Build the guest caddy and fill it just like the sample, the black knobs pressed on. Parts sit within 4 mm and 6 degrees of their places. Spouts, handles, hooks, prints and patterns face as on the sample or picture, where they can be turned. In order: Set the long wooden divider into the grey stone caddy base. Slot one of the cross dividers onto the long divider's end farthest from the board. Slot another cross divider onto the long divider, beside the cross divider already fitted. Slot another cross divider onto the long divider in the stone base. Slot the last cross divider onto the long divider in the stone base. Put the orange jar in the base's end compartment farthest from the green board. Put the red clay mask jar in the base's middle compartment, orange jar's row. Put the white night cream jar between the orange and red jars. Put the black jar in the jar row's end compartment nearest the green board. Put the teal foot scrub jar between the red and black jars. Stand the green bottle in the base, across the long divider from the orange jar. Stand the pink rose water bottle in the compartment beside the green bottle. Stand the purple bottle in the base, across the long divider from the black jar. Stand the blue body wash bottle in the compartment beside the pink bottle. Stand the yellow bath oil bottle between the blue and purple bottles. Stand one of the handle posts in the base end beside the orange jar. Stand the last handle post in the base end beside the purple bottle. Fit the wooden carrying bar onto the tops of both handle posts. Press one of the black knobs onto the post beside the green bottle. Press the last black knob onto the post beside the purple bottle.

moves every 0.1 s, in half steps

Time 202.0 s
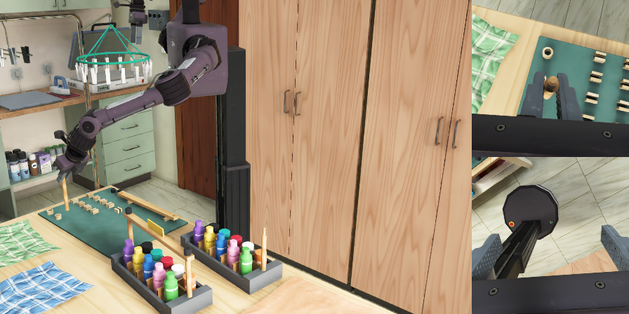C521 R387571799491599490462506592110e449523856 L345670649448579532553501585012e450582623

L601494464502490500500
L601494466500490500500
L601494466500490500500
L603494466500488500500
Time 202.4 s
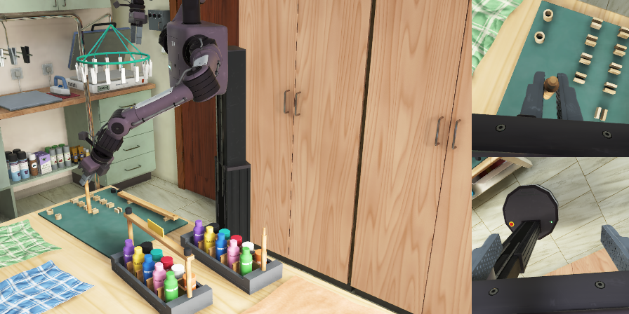C521 R387571799491599490462506592110e449523856 L367668640445579528546500589012e472578620

L603492464500488500500
L601494466500490500500
L601494466500490500500
L601494464500490500500
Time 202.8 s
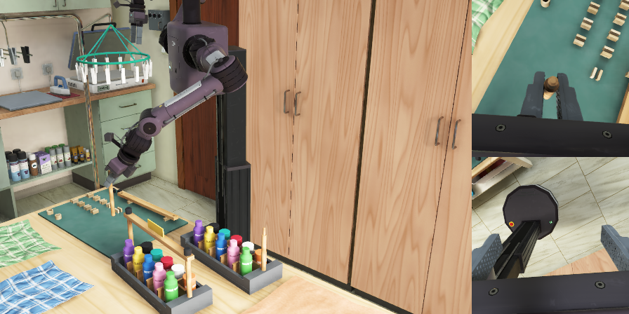C521 R387571799491599490462506592110e449523856 L389667632443579523538500593012e492571623

L599492465500490500500
L601492466502490500500e572470535
L601492466500490500500e569470540
L601492466500488500500e563470543
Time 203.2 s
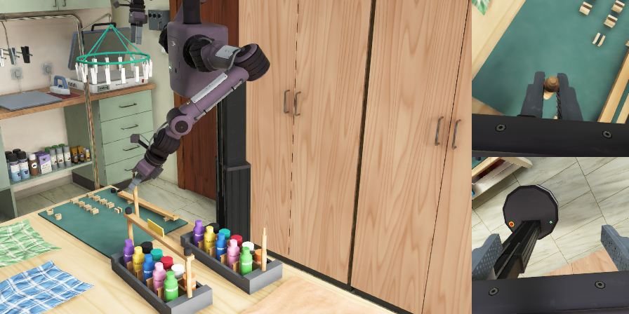C521 R387571798491599490462506592110e448523856 L411666624441579518530500595012e509563631

L601494466500488500500
L601494464500490500500
L601492464500490500500
L601494466500488500500e539476542
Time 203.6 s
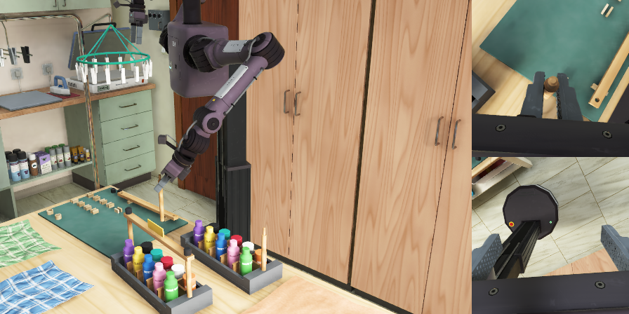C521 R387571799491599490462506592110e448523856 L434664616440579513522500598012e520556640

L599494467500488500500
L597494467500490500500
L585496470500492498500
L570498476500492500500
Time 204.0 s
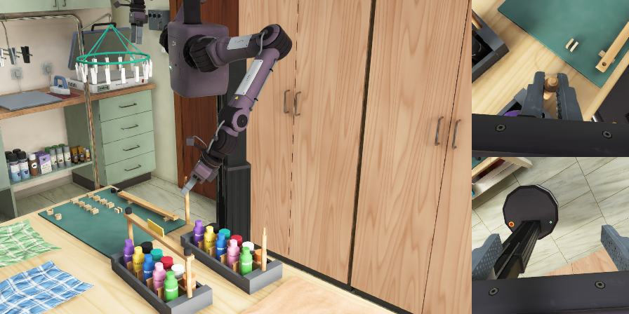C521 R387571799491599490462506592110e448523856 L455663608439579509514500599012e525551648

L548504485500494500500
L529508491
L512506497
hold
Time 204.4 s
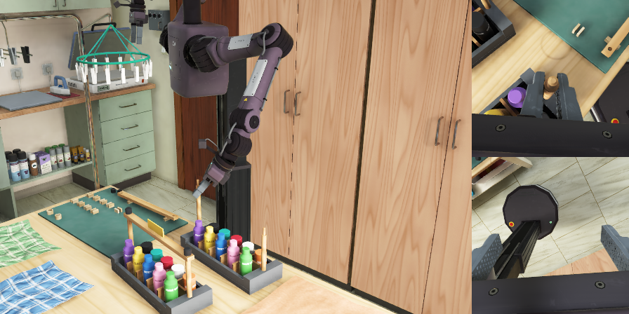C521 R387571798491599490462506592110e448523856 L462665605439579507512500599012e526551649

hold
hold
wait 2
L499498502
hold
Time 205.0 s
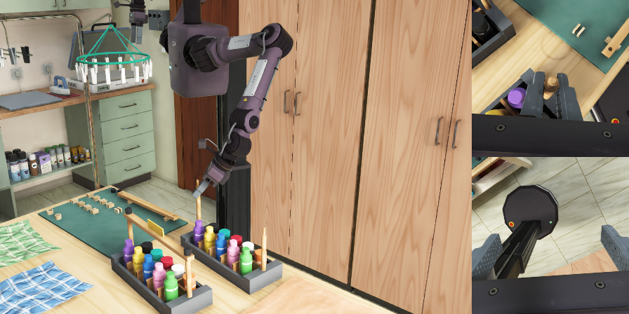C521 R387571799491599490462506592110e448523856 L462665605439579507512500599012e526551648

hold
L499498504
hold
hold
